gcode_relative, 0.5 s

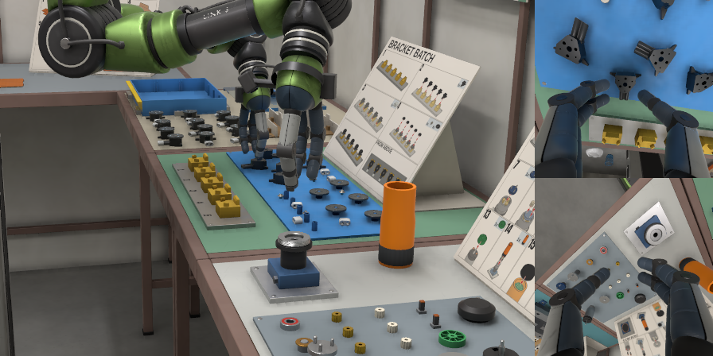R 333 -441 993, 0 0 -100, 55 84 0, 38, tips 0 -28 145, 12 27 147, -12 27 147. L 441 242 847, 0 0 -100, 8 -100 0, 39, tips 0 28 146, 12 -27 147, -12 -27 147. Base. Camera 13 -1514 1311, 24 93 -28, 97 -25 2

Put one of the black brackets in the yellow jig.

T1 G91 G1 X0.0 Y0.0 Z0.0 A0.0 B0.0 C0.0 S38.4
T2 G91 G1 X4.3 Y1.8 Z-16.9 A-0.3 B0.0 C1.2 S38.7
